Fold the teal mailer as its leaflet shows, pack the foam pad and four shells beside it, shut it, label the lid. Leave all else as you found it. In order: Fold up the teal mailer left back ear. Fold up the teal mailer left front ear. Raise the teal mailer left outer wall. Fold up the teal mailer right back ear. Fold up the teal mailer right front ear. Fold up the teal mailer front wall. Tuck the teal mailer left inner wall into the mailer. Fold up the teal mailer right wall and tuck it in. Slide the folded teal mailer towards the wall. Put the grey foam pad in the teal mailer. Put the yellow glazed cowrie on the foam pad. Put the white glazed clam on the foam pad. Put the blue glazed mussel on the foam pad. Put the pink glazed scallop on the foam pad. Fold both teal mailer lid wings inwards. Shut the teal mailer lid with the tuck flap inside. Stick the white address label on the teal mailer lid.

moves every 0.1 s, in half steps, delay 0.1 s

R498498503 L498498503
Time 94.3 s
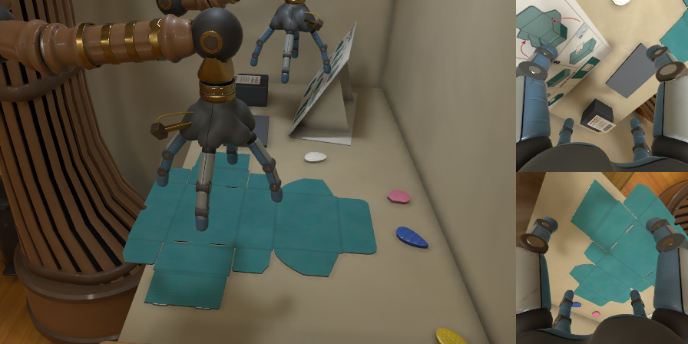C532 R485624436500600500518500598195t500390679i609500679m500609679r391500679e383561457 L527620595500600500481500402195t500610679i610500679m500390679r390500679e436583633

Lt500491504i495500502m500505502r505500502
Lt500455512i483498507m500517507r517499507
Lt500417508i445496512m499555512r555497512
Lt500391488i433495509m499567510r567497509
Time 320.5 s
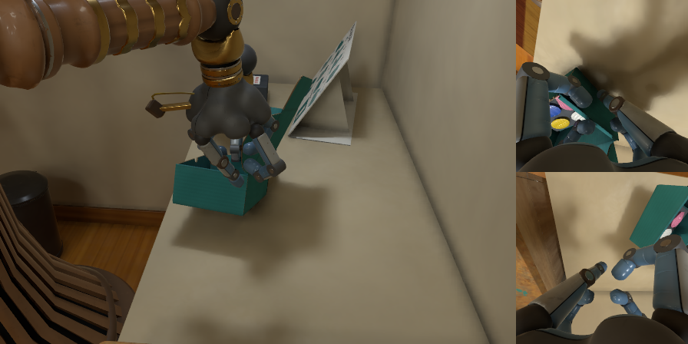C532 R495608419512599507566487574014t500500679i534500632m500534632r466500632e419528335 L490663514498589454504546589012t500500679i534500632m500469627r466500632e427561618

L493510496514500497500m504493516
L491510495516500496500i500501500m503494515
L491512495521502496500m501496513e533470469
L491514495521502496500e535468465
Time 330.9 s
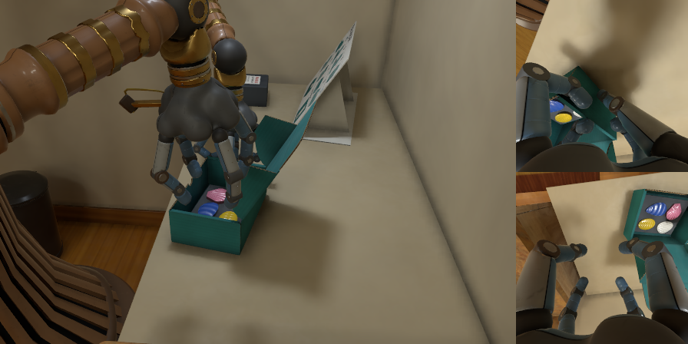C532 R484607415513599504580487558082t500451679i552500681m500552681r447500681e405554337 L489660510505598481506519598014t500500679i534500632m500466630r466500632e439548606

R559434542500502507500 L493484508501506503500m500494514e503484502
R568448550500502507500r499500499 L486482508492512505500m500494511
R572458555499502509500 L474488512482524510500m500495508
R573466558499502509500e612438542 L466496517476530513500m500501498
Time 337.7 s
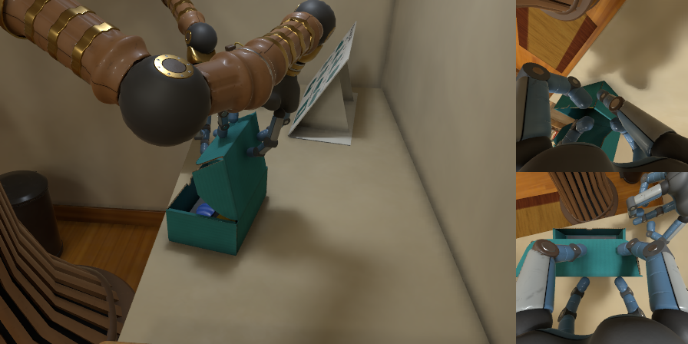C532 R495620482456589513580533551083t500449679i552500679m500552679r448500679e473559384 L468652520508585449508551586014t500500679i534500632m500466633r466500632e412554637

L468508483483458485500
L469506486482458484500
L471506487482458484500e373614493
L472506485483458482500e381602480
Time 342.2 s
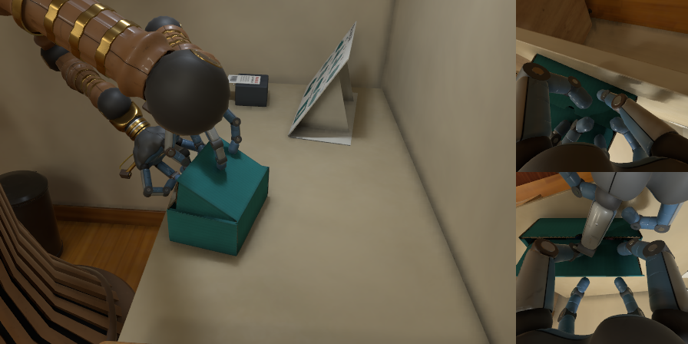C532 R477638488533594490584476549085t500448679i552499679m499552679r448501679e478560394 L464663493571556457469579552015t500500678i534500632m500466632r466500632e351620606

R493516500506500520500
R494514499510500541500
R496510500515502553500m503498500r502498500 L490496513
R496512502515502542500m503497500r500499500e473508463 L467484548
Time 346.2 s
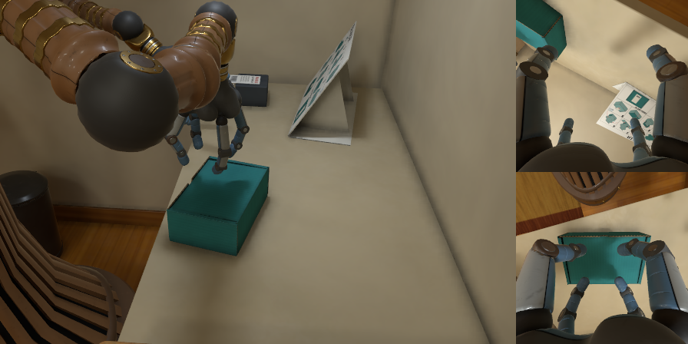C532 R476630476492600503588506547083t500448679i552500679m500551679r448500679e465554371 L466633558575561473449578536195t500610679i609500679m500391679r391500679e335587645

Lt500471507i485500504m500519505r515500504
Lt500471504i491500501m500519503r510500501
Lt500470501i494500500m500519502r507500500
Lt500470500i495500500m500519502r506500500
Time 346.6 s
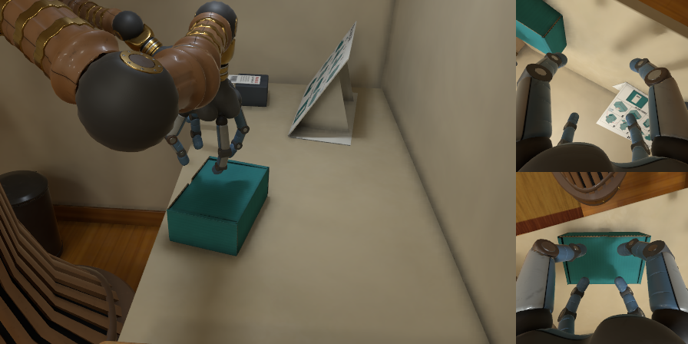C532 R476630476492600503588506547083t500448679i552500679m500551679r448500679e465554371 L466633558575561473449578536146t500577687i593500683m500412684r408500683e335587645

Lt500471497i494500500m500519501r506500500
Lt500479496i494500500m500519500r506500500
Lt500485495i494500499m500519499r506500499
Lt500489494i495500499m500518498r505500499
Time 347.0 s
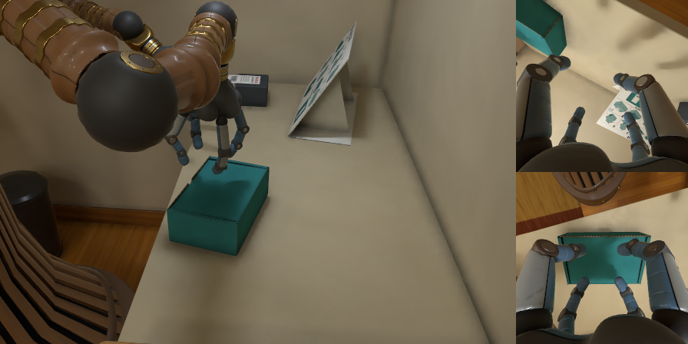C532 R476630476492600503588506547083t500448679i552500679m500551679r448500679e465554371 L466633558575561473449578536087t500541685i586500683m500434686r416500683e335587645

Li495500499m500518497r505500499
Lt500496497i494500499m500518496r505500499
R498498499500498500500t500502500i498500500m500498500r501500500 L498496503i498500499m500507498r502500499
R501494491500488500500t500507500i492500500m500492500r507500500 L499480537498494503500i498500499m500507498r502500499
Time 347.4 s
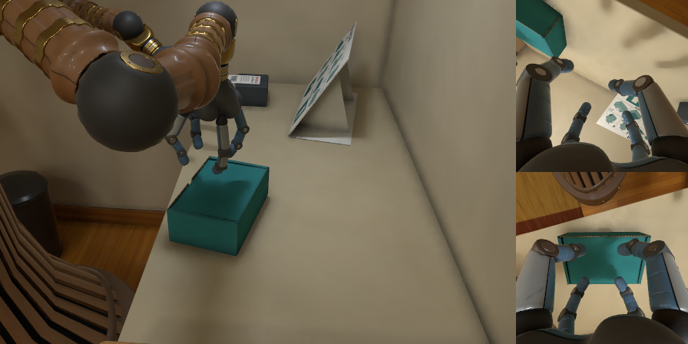C532 R476630476492600503588506547083t500448679i552500679m500551679r448500679e465554371 L466633558575561473449578536054t500530679i579500682m500456683r422500682e335587645

R502488480501474498500t500512500i488500500m500488500r512500500 L500462582497486505500i498500499m500507498r502500499
R506486459502456497500t500512500i487500500m500488500r512500500 L500464612497484505500i497500499m500506498
R509488438502440497500t500510500i493500500m500493500r512500500 L500478624497484505500i497500499m500506498r503500499
R513490424502434497500t500505500i494500500m500494500r505500500e468442453 L501488627497484505500i497500499m500505498
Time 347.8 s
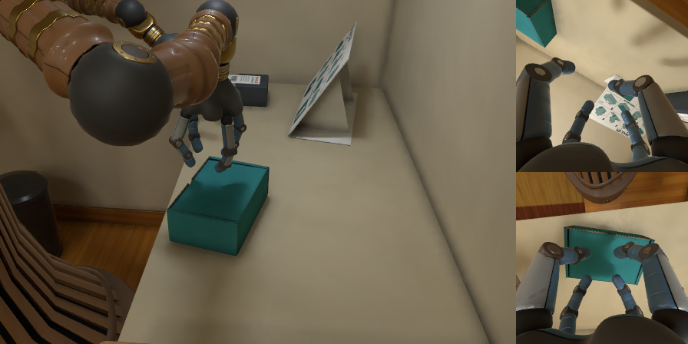C532 R477628471493600502577505564062t500459679i541500679m500541679r458500679e464549367 L467628574575563478444577530046t500530679i576500681m500465680r425500680e330578651

R516492419502432497500t500503500i496500500r505500500 L501492627495486504500i497500499m500505499r503500499
R517494417502432497500t500503499i494500498m500494498r504500498 L502494628497486505500i497500499r503500499
R516494416500432496500t500501500i498500500m500498500r501500500 L502496628497486505500i497500499
R516496416500432496500r501500500 L502496628497486505500
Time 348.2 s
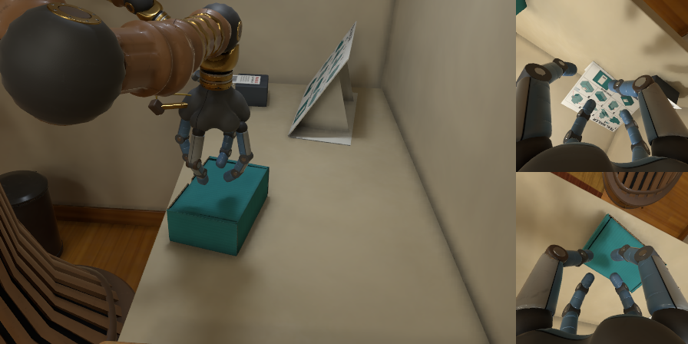C532 R481626454495600500536501593051t500465679i535500679m500535679r465500679e454537355 L467626602574566485438575521040t500530679i572500679m500470679r428500679e322562657

R516496419502432497500 L500500628497484505500r501500500
R515498420502432497500e452452464 L501500627497484505500i499500500e502430520
R513502424500434496500 L500502624497484505500e514428520
R510504441500444496500 L501506603499486506500e515450514
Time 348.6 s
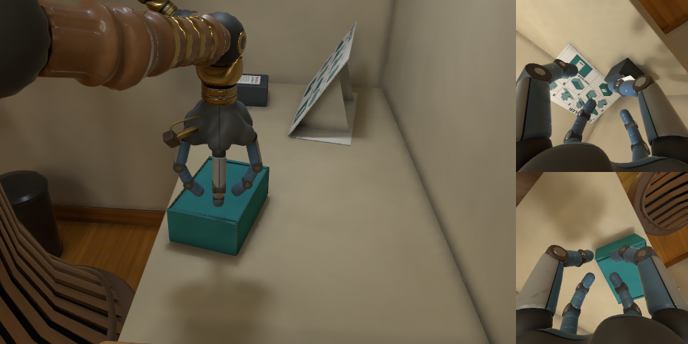C532 R485626436498600500484500599050t500465679i535500679m500535679r465500679e442527346 L468626631573568491433573511040t500530679i570500679m500471679r430500679e320546662

R507506462501458498500 L499508574499488506500e512474507
R502506480500476500500 L499506541499492502500e508492502
L499502513500496500500
R498498499499500497500
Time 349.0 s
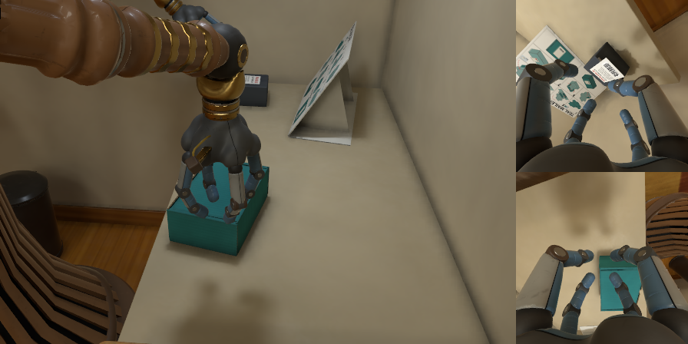C532 R487627426499600500453499588050t500465679i535500679m500535679r466500679e436522342 L468628648571570496430571504040t500530679i570500679m500471679r430500679e323538664

hold
hold
L492536502500498481500e469562481
L488572504499498462500e440624457
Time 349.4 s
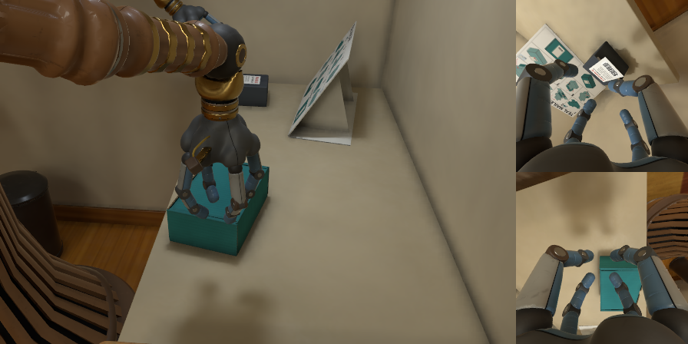C532 R487627426500600500453500588050t500465679i535500679m500535679r466500679e436522342 L468628648571571496430571504040t500530679i570500679m500471679r430500679e323538664

L484584504498500457500e434648439
L485580502498500457500e446646427
L494572499498498461500
L508562495499498471500
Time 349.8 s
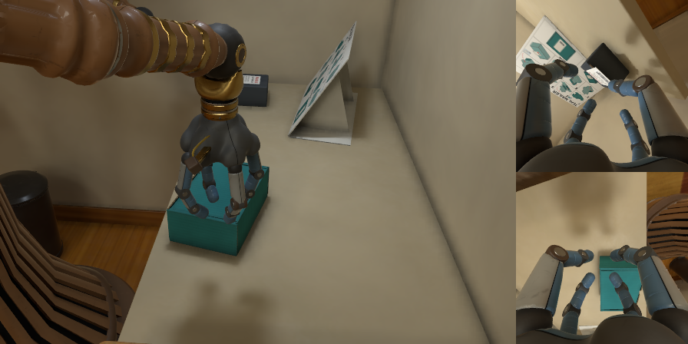C532 R487627426500600500453500588050t500465679i535500679m500535679r466500679e436522342 L467643650588547496453588503040t500530679i570500679m500471679r430500679e310565653

L524540496499498483500
L535518496500500493500
L542504497
L538500499
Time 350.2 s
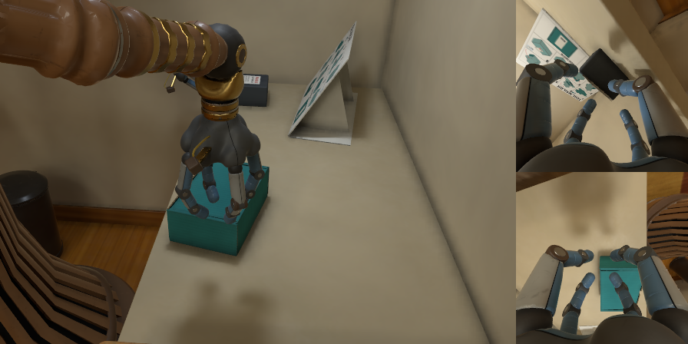C532 R487627426500600500453500588050t500465679i535500679m500535679r466500679e436522342 L472652649594534495466594502040t500530679i570500679m500471679r430500679e313581645

L524498498
hold
hold
hold
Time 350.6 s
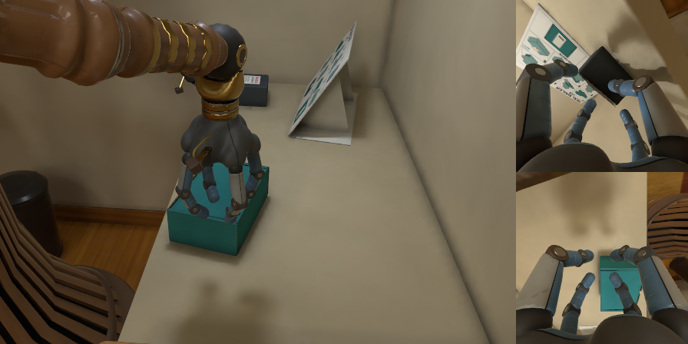C532 R487627426500600500453500588050t500465679i535500679m500535679r466500679e436522342 L478652649594534496466594502040t500530679i570500679m500471679r430500679e318582645

hold
Lt500495500m500503500
Lm500506498
Lt500495500
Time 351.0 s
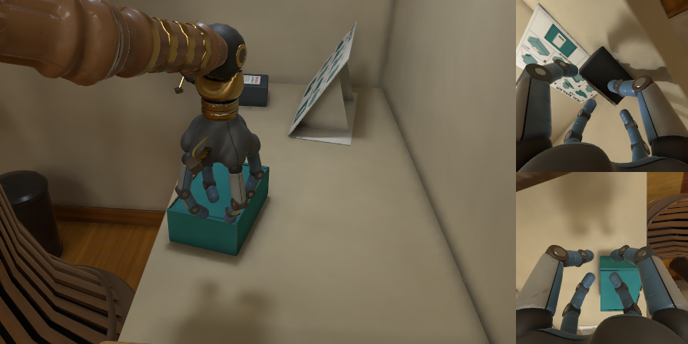C532 R487627426500600500453500588050t500465679i535500679m500535679r466500679e436522342 L478652649594534496466594502036t500528679i570500679m500472679r430500679e318583645

Lt500495500m500506497
Lt500495500m500505498
Lt500495499m500505498
Lt500495499m500504498
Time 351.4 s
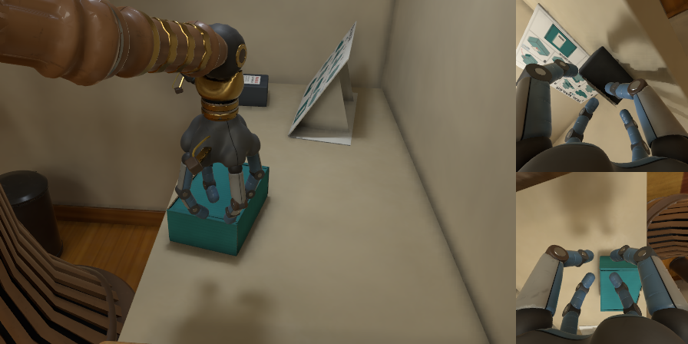C532 R487627426500600500453500588050t500465679i535500679m500535679r466500679e436522342 L477652649594534496466594502023t500521679i570500679m500479676r430500679e318583645

Lt500495499m500504498
Lt500495499m500504499
Lt500494499m500504499
Lt500494498m500504499
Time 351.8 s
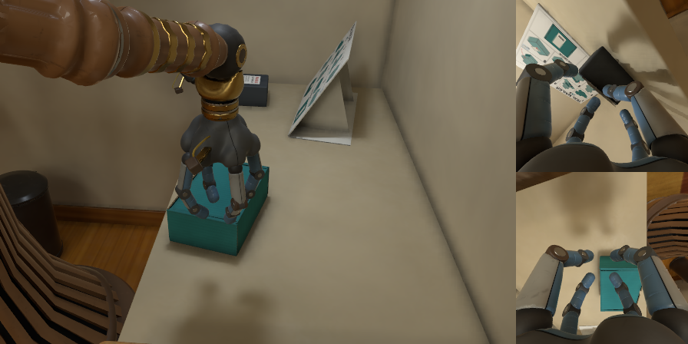C532 R487627426500600500453500588050t500465679i535500679m500535679r466500679e436522342 L477652649594534496466594502012t500515677i570500679m500483674r430500679e318583645

Lt500493497m500504498
Lt500493497m500504498
L496488500t500493497m500504498
L493474500t500493497m500504499
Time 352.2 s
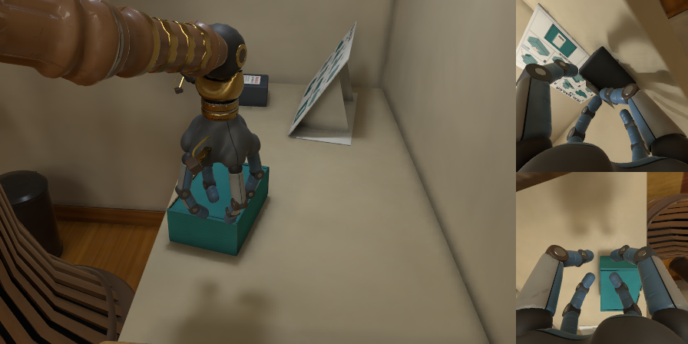C532 R487627426500600500453500588050t500465679i535500679m500535679r466500679e436522342 L477652649594534496466594502000t500507674i570500679m500488672r430500679e318583645

L488462500t500493496m500504499
L484456500t500490493m499504499
L476450502t500491494m499505498
L468446502m500505497
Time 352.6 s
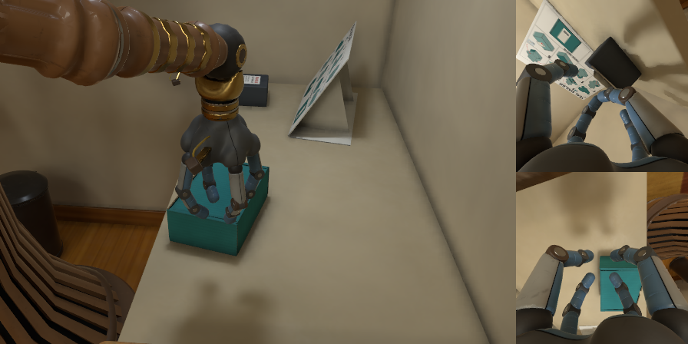C532 R487627426500600500453500588050t500465679i535500679m500535679r466500679e436522342 L475644649594534496466594502000t500502672i570500679m500488673r430500679e314579647

L460440501t500491494
L455440501t500491494
L469460500m500506496
Lm500506497
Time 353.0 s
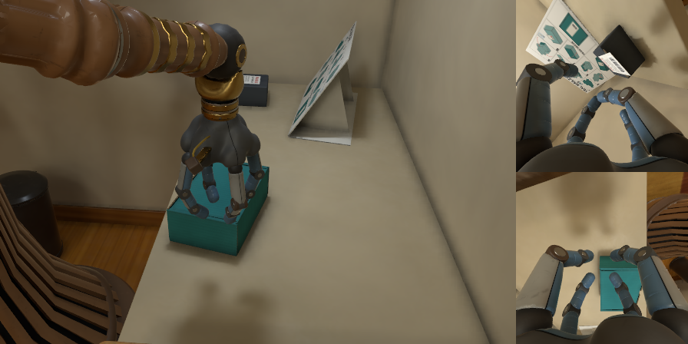C532 R487627426500600500453500588050t500465679i535500679m500535679r466500679e436522342 L466632649594534496466594502000t500501673i570500679m500486674r430500679e304570648

Lt500492495
Lm500506497
Lt500493495
Lt500494496
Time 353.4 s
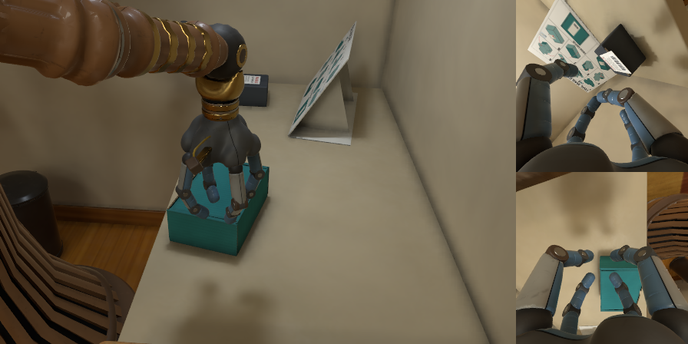C532 R487627426500600500453500588050t500465679i535500679m500535679r466500679e436522342 L466631649594534496466594502000t500500673i570500679m500485675r430500679e303568649

hold
L497496501
hold
Lt500494496
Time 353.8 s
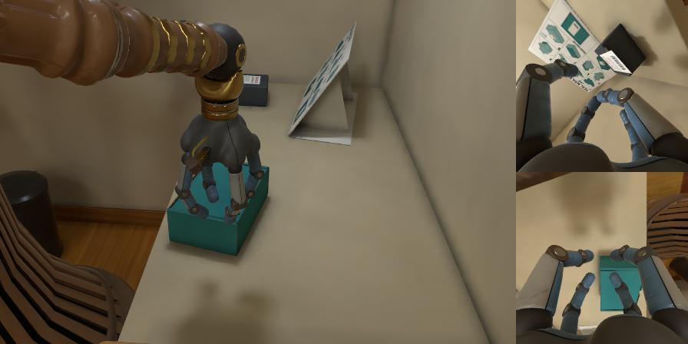C532 R487627426500600500453500588050t500465679i535500679m500535679r466500679e436522342 L466631649594534496466594502000t500500673i570500679m500485675r430500679e303568649

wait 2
Lt500505502m500496501
hold
Lm500496501
Lt500505502m500495502
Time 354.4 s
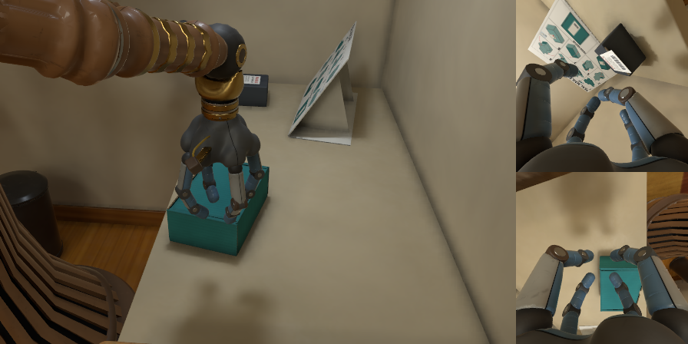C532 R487627426500600500453500588050t500465679i535500679m500535679r466500679e436522342 L466631649594534496466594502002t500504675i570500679m500482675r430500679e303568649

Lt500505502m500495502
Lt500505502m500495502
Lt500505501m500496501
Lt500505501m500496501
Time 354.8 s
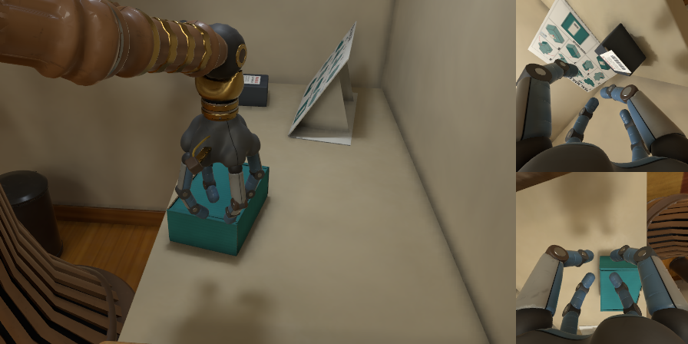C532 R487627426500600500453500588050t500465679i535500679m500535679r466500679e436522342 L466631649594534496466594502013t500510677i570500679m500477677r430500679e303568649

Lt500505501m500496501
Lt500505501m500496501
Lt500505501m500496501
Lt500505501
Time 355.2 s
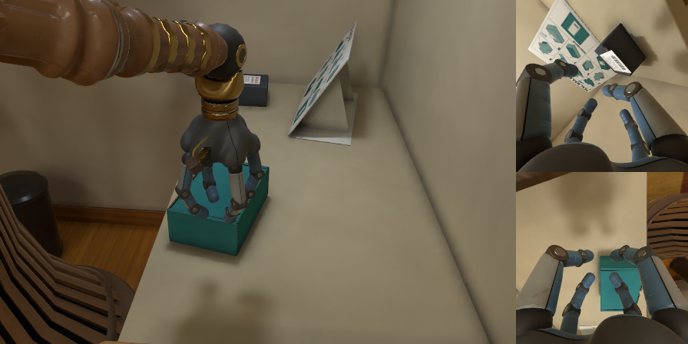C532 R487627426500600500453500588050t500465679i535500679m500535679r466500679e436522342 L466631649594534496466594502024t500516678i570500679m500473678r430500679e303568649

L498506499t500505501
L501538498500498500500t500504500
L505572499t500504500
L508586498t500504499
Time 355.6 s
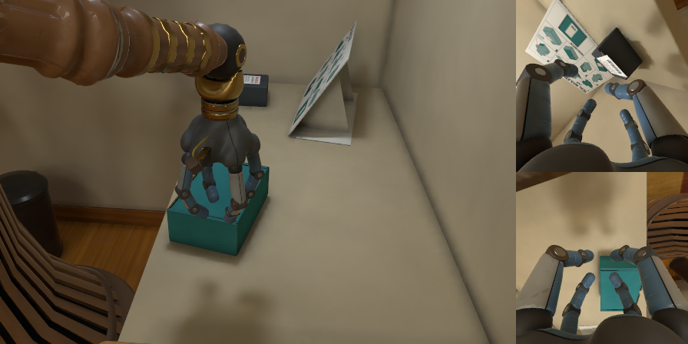C532 R487627426500600500453500588050t500465679i535500679m500535679r466500679e436522342 L466637649594534496466594501031t500521679i570500679m500470679r430500679e304571648

L510582499
L523558497t500504499
L539528498t500506501
L546508497
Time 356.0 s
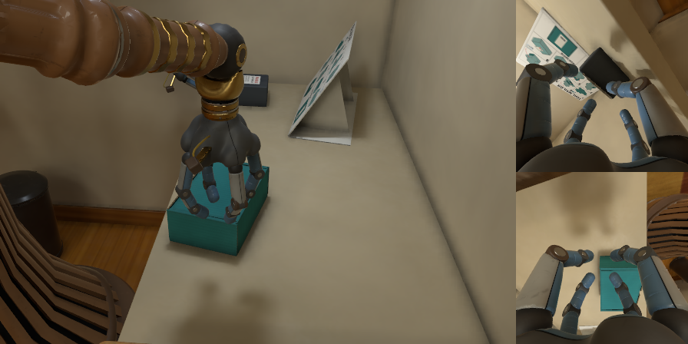C532 R487627426500600500453500588050t500465679i535500679m500535679r466500679e436522342 L471652649594534496466594501036t500526678i570500679m500470679r430500679e311581644

L542500497t500503501
L524498498
L505498499500498500500
hold
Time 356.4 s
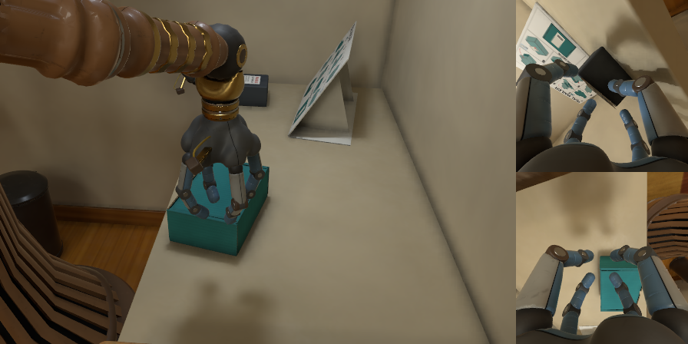C532 R487627426500600500453500588050t500465679i535500679m500535679r466500679e436522342 L479653649594534496466594501040t500530679i570500679m500470679r430500679e318584645

hold
Lt500496500m500503500
Lt500495500m500506498
Lt500495500
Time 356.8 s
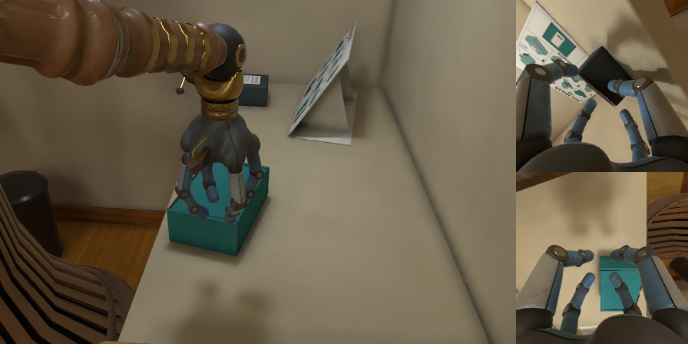C532 R487627426500600500453500588050t500465679i535500679m500535679r466500679e436522342 L478653649594534497466594501037t500528679i570500679m500471679r430500679e318584644

Lt500495500m500506497
Lt500495500m500506498
Lt500495500m500505498
Lt500495499m500505498
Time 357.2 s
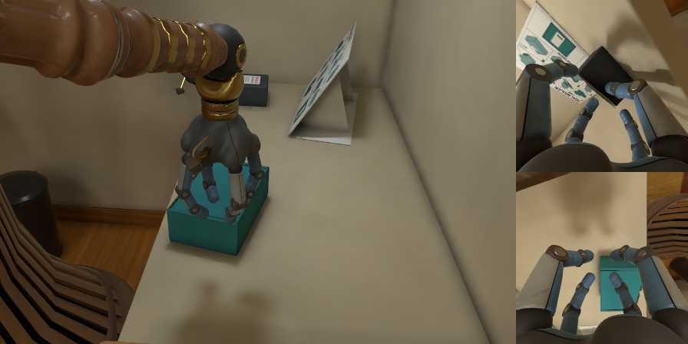C532 R487627426500600500453500588050t500465679i535500679m500535679r466500679e436522342 L478653649594534497466594501023t500521679i570500679m500479676r430500679e318584644

Lt500494499m500505498
Lt500494498m500505498
Lt500493498m500504498
Lt500493497m500504498
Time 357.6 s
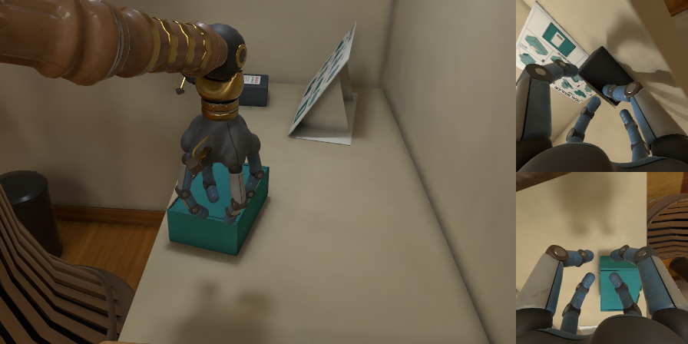C532 R487627426500600500453500588050t500465679i535500679m500535679r466500679e436522342 L478653649594534497466594501011t500515678i570500679m500484674r430500679e318584644

Lt500493497m500504498
Lt500493497m500504499
Lt500493497m500504499
Lt500493497m500504499
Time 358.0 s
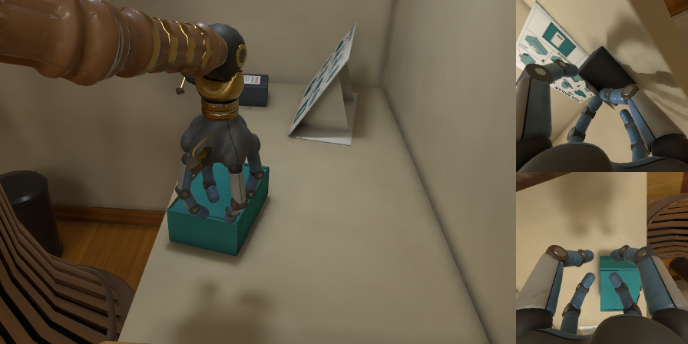C532 R487627426500600500453500588050t500465679i535500679m500535679r466500679e436522342 L478653649594534497466594501000t500506674i570500679m500488672r430500679e318584644

Lt500493497
Lt500489492m499505498
Lt500491495
L497496501
